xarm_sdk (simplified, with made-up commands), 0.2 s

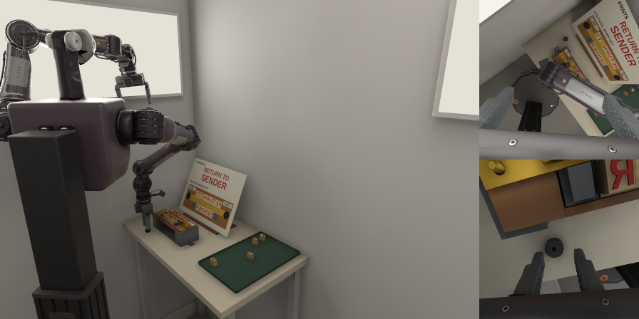R 410 -52 39, 0 -1 -100, -81 -58 1, 36. L 452 -42 612, 13 -9 -99, 9 -99 10, 110. Base. Camera -885 -577 738, 96 6 -28, 6 -100 -1
right.set_servo_cartesian([409.6, -51.9, 39.3, 179.6, -0.2, -54.5])
right.set_gripper_position(282)
left.set_servo_cartesian([451.8, -42.0, 612.2, 174.2, -6.9, 5.9])
left.set_gripper_position(850)
base.move(0.0, 0.0, 0.0)

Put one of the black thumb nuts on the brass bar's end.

right.set_servo_cartesian([413.8, -52.4, 36.1, 179.8, -0.2, -52.1])
left.set_servo_cartesian([451.8, -41.7, 612.5, 174.2, -7.0, 5.9])
